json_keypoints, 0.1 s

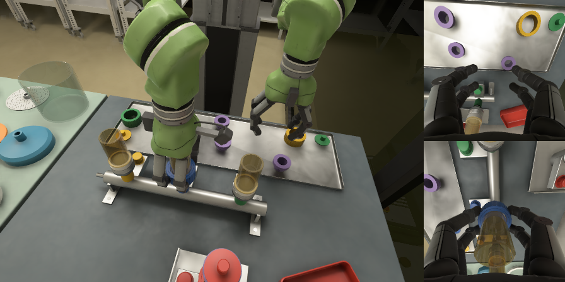R 607 14 136, 1 0 -100, 100 -4 1, 44, tips 19 -29 146, 18 31 146, -18 28 146, -18 -27 146. L 457 200 145, 0 0 -100, -1 100 0, 60, tips 18 38 146, 18 -38 146, -18 -38 146, -18 38 146. Base. Camera 846 106 518, -64 -9 -76, -18 98 4
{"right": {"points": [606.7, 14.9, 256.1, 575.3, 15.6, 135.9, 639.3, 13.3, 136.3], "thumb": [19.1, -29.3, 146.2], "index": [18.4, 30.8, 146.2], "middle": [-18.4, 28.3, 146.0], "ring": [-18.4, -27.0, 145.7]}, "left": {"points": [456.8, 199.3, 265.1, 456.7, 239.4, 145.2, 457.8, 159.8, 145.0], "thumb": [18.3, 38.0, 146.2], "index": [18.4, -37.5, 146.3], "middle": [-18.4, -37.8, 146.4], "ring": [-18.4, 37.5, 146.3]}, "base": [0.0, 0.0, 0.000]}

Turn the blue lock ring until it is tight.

{"right": {"points": [606.7, 16.4, 257.2, 582.5, 17.1, 137.1, 631.5, 16.0, 137.2], "thumb": [18.6, -23.3, 144.7], "index": [18.4, 21.8, 144.2], "middle": [-18.4, 20.8, 144.0], "ring": [-18.4, -19.5, 143.7]}, "left": {"points": [456.6, 199.8, 265.1, 456.6, 239.8, 145.2, 457.6, 160.3, 145.0], "thumb": [18.1, 37.8, 146.0], "index": [18.4, -37.6, 146.3], "middle": [-18.4, -37.9, 147.0], "ring": [-18.4, 37.6, 146.2]}}
